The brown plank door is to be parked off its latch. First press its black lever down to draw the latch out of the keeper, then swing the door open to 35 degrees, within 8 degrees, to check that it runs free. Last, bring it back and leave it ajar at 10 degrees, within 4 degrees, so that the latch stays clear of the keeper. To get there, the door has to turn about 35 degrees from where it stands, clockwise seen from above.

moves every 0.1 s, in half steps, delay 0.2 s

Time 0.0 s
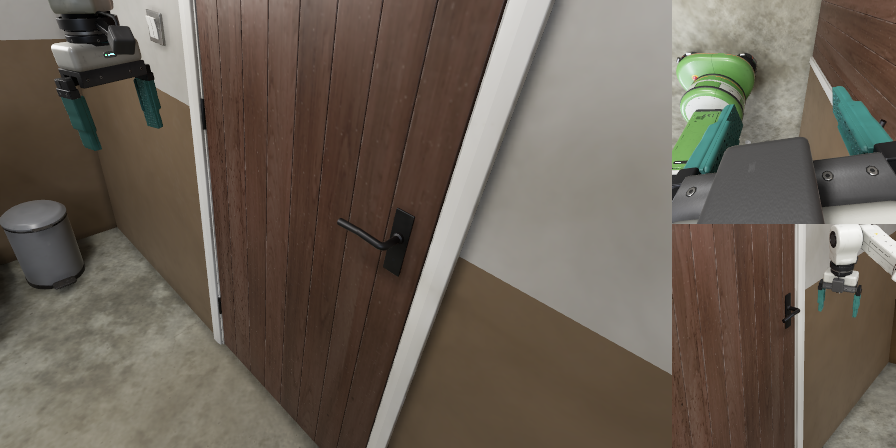C534 R426562387511599500550494586094e342518353

hold
R513502500502502499500
R536508500504508498500
R565516500506514495500
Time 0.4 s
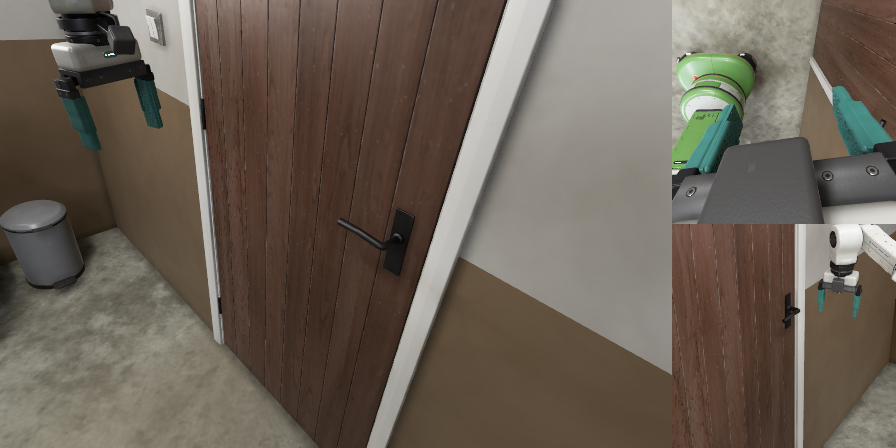C534 R426562387511599500550494586094e342518353

R589522502510518493493
R605524502512520492500
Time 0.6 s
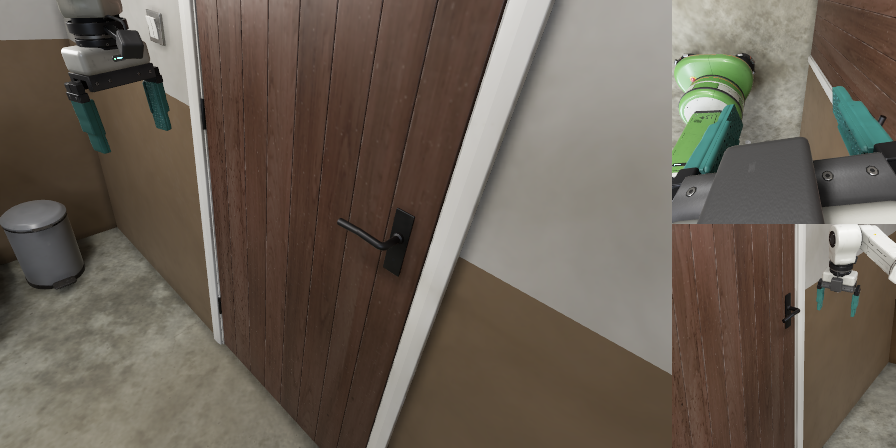C534 R429562387512599501552493585094e344519355

R611524501512520492483
R610524500511520490500
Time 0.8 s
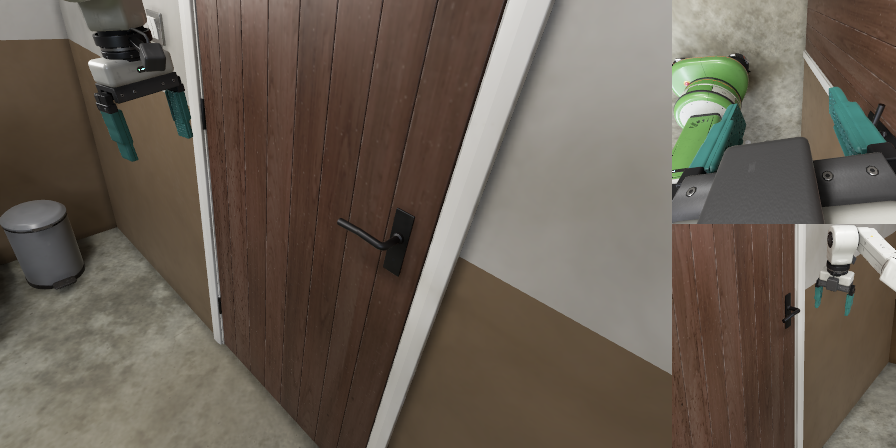C534 R441565387515599504559488580087e349520359

R608524501511520490475
R608524501510520488500
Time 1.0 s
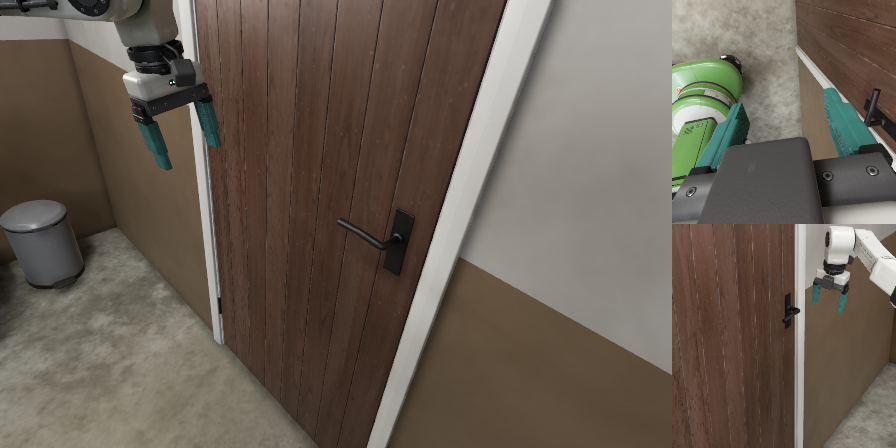C534 R452568387518598507564483575074e357522363

R611524501511520487485
R611524501511520487500
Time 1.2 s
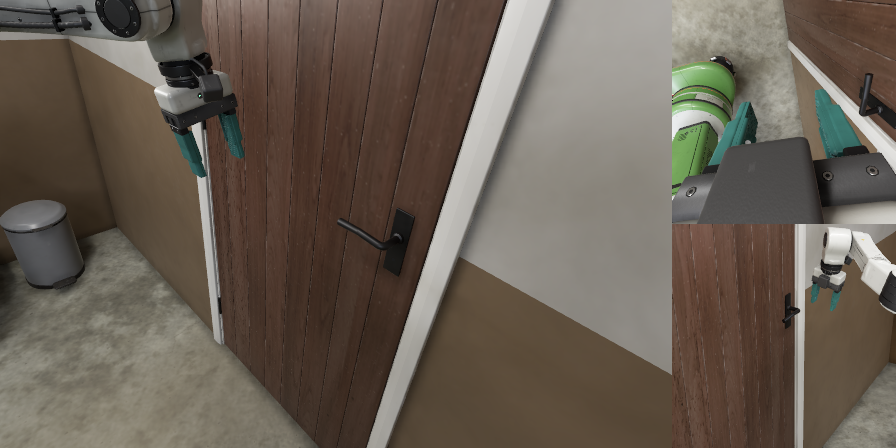C534 R464571387522597509568478570057e364524367

R610524500510522488500
R610524500510522488500
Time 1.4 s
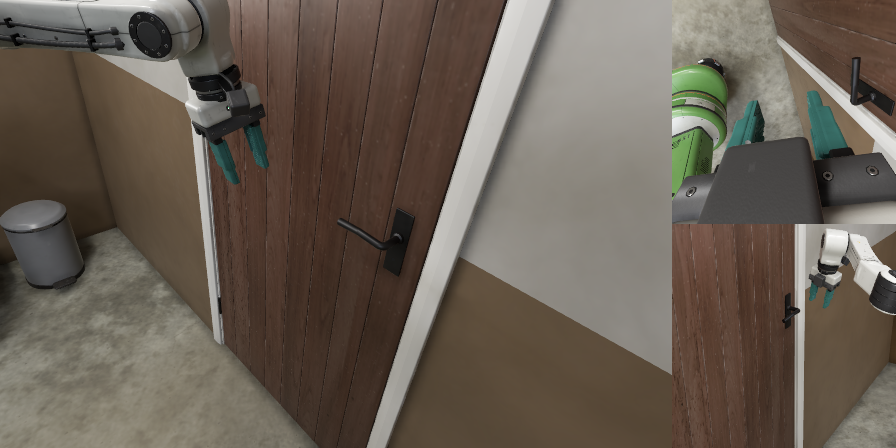C534 R475573388527596511572473564046e372526370

R608524501510522488500
R597520500509520491500
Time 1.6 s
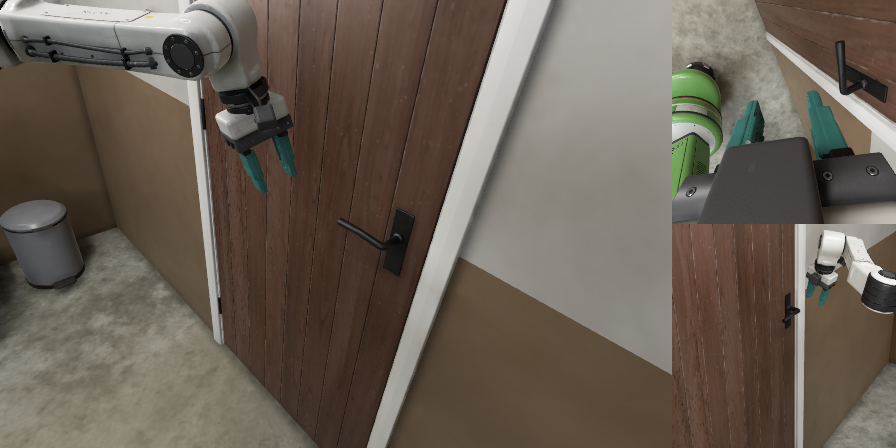C534 R484575388530595511575469558046e381529372

R574514500505516493500
R545508500
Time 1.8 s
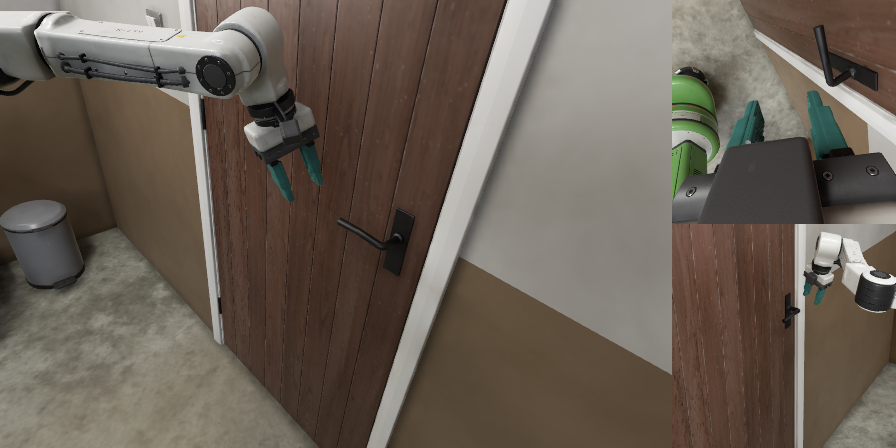C534 R498578388536593512579463549046e389532374

R519504502501504497500
hold
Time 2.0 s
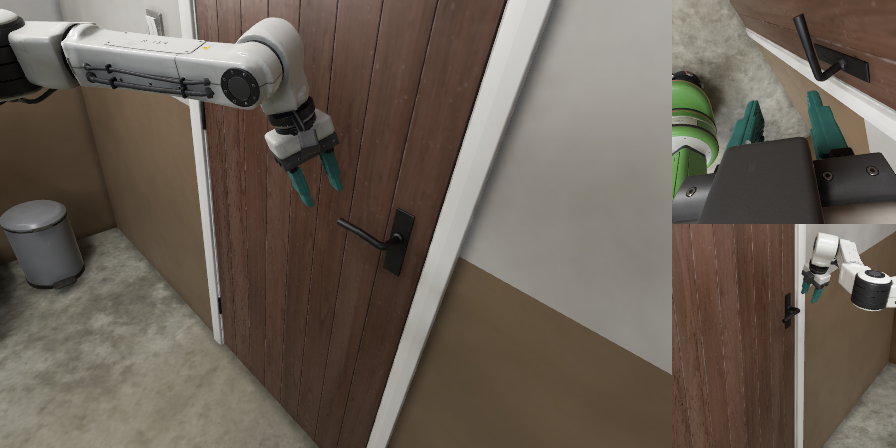C534 R503579388537592512580462545046e396533374

hold
hold
